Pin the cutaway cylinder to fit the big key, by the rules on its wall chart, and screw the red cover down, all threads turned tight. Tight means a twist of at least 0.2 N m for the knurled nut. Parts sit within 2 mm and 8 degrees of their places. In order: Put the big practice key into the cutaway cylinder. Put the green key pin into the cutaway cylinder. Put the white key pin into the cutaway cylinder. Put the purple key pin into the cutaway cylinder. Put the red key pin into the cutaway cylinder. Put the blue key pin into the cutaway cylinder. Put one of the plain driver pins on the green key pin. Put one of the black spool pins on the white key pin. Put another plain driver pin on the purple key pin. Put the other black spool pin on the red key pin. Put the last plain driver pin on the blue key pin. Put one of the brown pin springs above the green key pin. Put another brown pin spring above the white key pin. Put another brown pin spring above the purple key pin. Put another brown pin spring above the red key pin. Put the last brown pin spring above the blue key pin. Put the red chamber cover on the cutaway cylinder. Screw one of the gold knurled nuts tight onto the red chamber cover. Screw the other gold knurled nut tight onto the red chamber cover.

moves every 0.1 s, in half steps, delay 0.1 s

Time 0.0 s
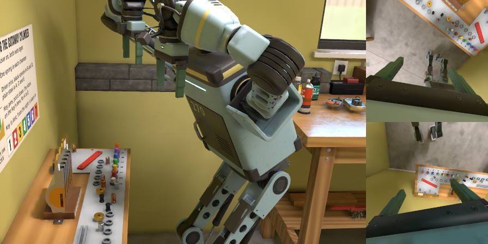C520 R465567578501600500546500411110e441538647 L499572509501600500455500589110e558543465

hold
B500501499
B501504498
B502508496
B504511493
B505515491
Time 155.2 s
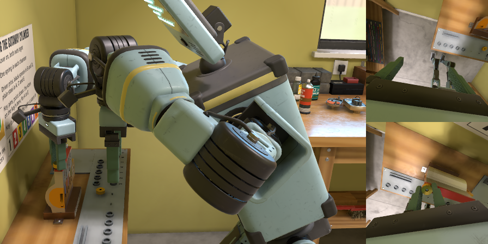C520 R432617478500600499452500587024e455559552 L477589427500600500489500599110e524559372

R498498499496612499500
R498498499497610497500e508478499
R498498499497610497500
R498498499497604500500
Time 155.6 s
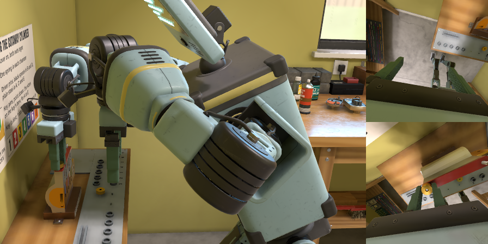C520 R432617478500600499532501595024e456555551 L477589427500600500489500599110e524559372

R498498499497568500500
hold
hold
hold
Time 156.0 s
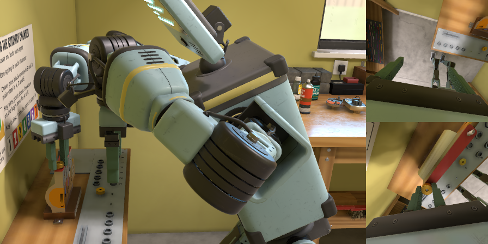C520 R432617478500600499558501581024e457554551 L477589427500600500489500599110e524559372

R498498499497536500500
R497498500497570500500
R498498499497584500500
R498498499500580500500
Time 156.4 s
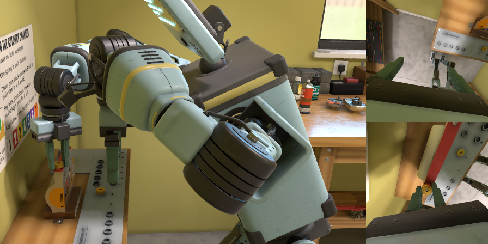C520 R432617478500600499585501553024e458552551 L477589427500600500489500599110e524559372

R498498499500552500500
R498498499499522502500
hold
hold
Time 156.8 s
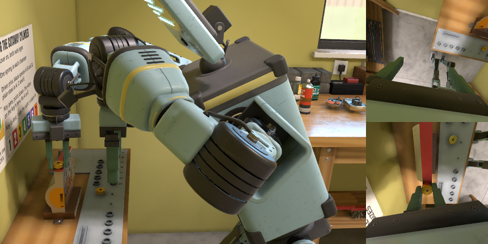C520 R432617478500600499595500532025e458551550 L477589427500600500489500599110e524559372

R498498499500502500515
hold
hold
hold
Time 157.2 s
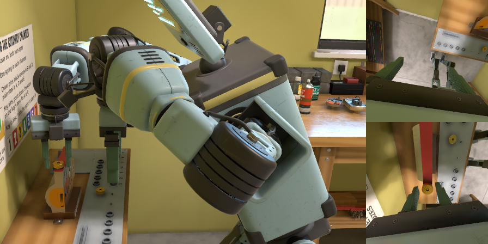C520 R432616478500600499595500532040e459551550 L477589427500600500489500599110e524559372

R502496501
R502476504500498500500
R507456511500490500500
R519464531500464500500
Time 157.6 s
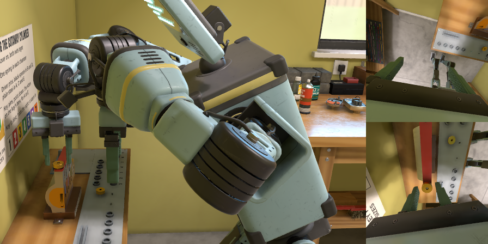C520 R432611478500600499594501535040e459548551 L477589427500600500489500599110e524559372

R530488551500438500500
R534506556500422500500
R532516552500414500500
R528522544501412498500
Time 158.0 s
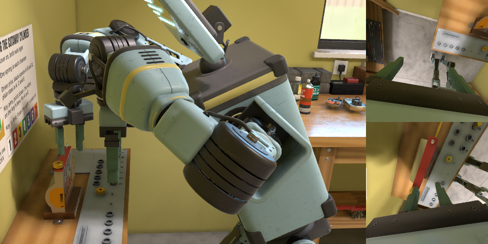C520 R439611490500600498562502578040e457548565 L477589427500600500489500599110e524559372

R527524540501414498500e490516544
R523528538501414498500
R522528536500414500500
R520530535500414500500
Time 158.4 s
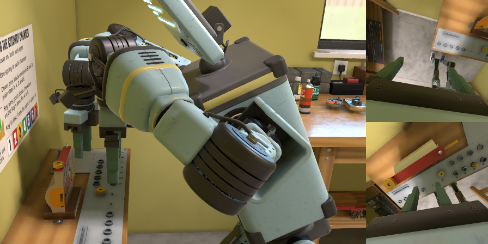C520 R444617498501600498502502600040e454552575 L477589427500600500489500599110e524559372

R520532532500414500500
R517536530501414498500
R518538528500414500500e494526523
R517542527500414500500
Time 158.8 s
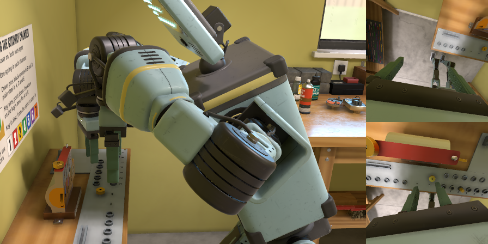C520 R449625505502600499441502581040e452559582 L477589427500600500489500599110e524559372

R515546526502414501500
R512554520500414500500
R508562515500416500500
R504566508500432500500
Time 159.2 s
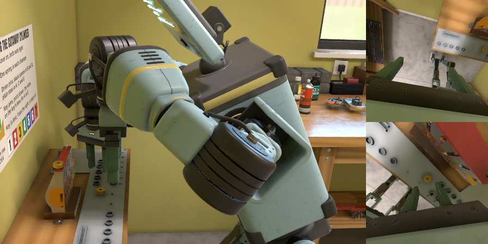C520 R451636509502600500404502529040e451568585 L477589427500600500489500599110e524559372

R502562501500452500500e494530498
R500538500500474500500
hold
hold
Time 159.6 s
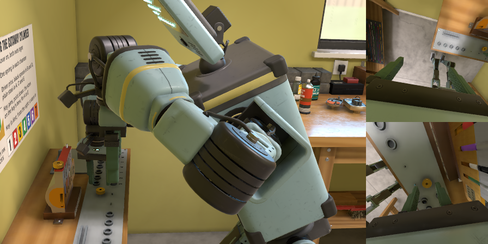C520 R452645509502600500400502506040e450572585 L477589427500600500489500599110e524559372

R500500500
R500504500
R500518500
R501534498499500502500
R500536500
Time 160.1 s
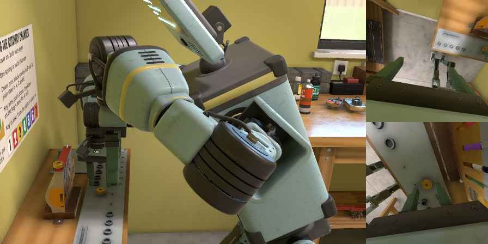C520 R452648509501600500400501506040e449574584 L477589427500600500489500599110e524559372

R500528500
hold
R500504500
hold
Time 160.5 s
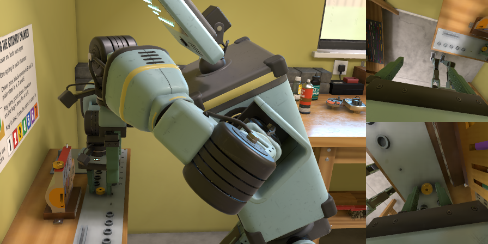C520 R452652509501600500400501506040e449576584 L477589427500600500489500599110e524559372

hold
R500500500500498500460
hold
hold
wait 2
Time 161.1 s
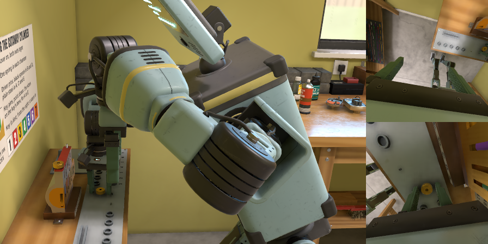C520 R452652509501600500400501505027e449576584 L477589427500600500489500599110e524559372

hold
hold
hold
R500486500
R500464500500498500500
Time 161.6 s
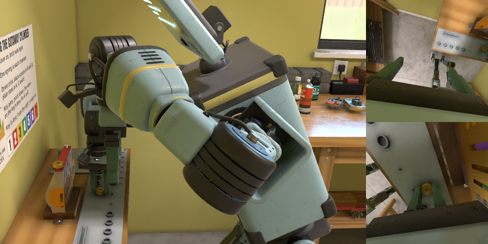C520 R452651509501600500400501505024e449576584 L477589427500600500489500599110e524559372

R500442500500478500500
R500428500500444500500
R498426499500420500500
R496434499500412500500e506470502
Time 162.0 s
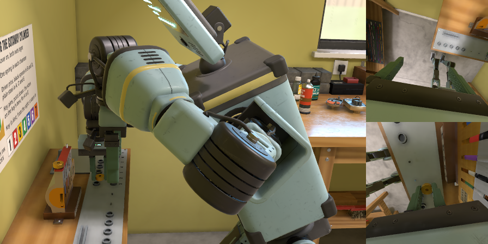C520 R451637509501600499405501470024e450569586 L477589427500600500489500599110e524559372

R490444500500410500500e506472499
R484450500500410500500e503482500
R480454499500412500500
R476456501500412500500
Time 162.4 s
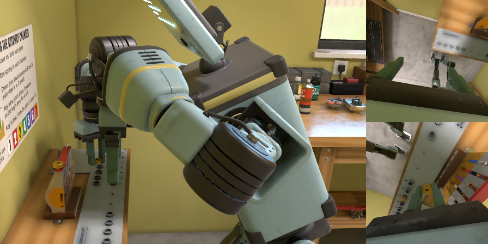C520 R448626509501600499444500417024e451565586 L477589427500600500489500599110e524559372

R472458500500412500500
R470460499500412500500
R469460500500410500500
R466462500502410501500e500492490
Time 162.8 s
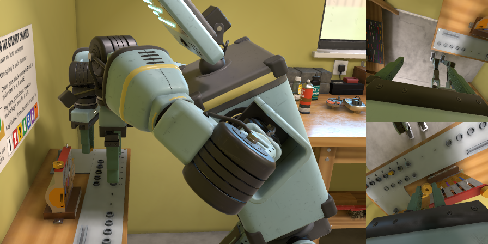C520 R442617509501600499507499400024e451565586 L477589427500600500489500599110e524559372

R457462501500412503500e500490487
R449460499499412502500e500492487
R450478500500424500500
R460504501500446500500
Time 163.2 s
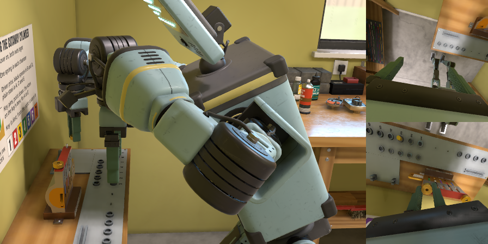C520 R432609509501600500564499423024e451564583 L477589427500600500489500599110e524559372

R474518500500468500500
R490512500
hold
hold
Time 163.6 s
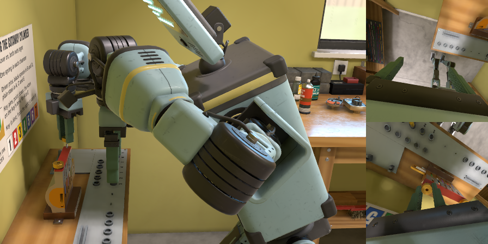C520 R428612509501600500575499433024e450566582 L477589427500600500489500599110e524559372

hold
R499506502500500503500
R499510502
R499514502
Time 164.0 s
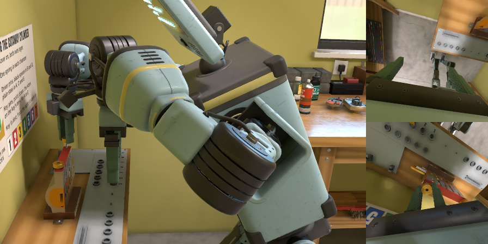C520 R428613510500600500575500433024e450567583 L477589427500600500489500599110e524559372

R500514500
R500512500
R500506500
hold
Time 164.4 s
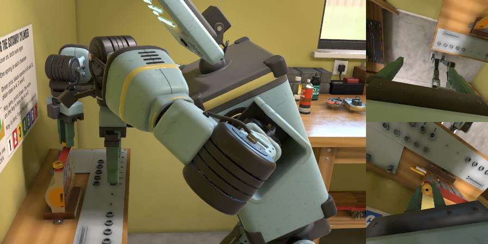C520 R428616509500600500575500433024e450568583 L477589427500600500489500599110e524559372

hold
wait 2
R502500501500548500500
R502500501500596500500
R502500501500616500500e503484500
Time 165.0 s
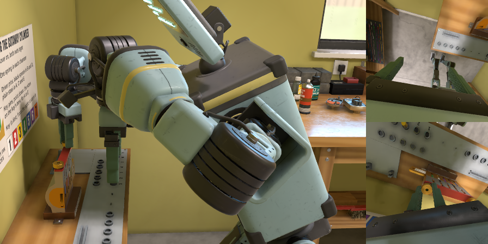C520 R428616509500600500547500412024e450567583 L477589427500600500489500599110e524559372

R502500501500616500500
R502500501500616500500
R502500501500616500500
R502500501500616500500e504482498
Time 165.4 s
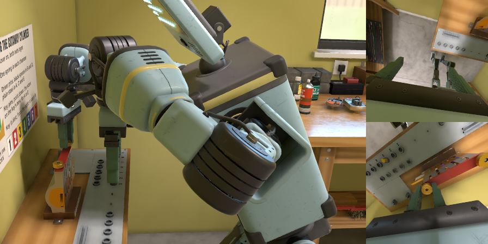C520 R428616510500600500463501407024e451565583 L477589427500600500489500599110e524559372

R500500500500616500500
R500500500500618500500
R500500500500616500500
R500500500500616500500e506482502
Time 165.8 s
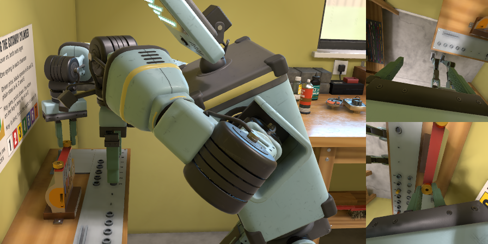C520 R428616510501600501405501469024e452562583 L477589427500600500489500599110e524559372

R500500500500616500500
R500500500500616500500
R500500500500616500500
R500500500500616500500e508476499
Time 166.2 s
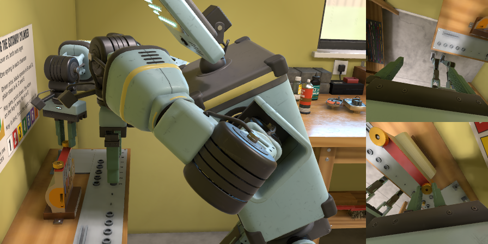C520 R428616510502600500415501553024e453558583 L477589427500600500489500599110e524559372

R500500500500616500500
R500500500500618500500
R499500502500616500500
R499500502500616500500
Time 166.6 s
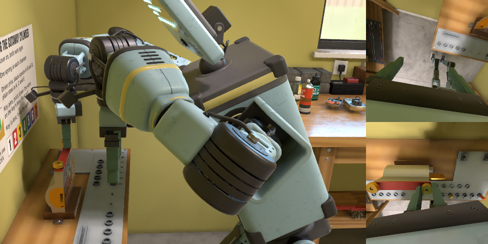C520 R429616510502600500485501599024e454553582 L477589427500600500489500599110e524559372

R497500500500616500500e509476495
R497500500500616500500
R499500502500616500500
R499500502500616500500
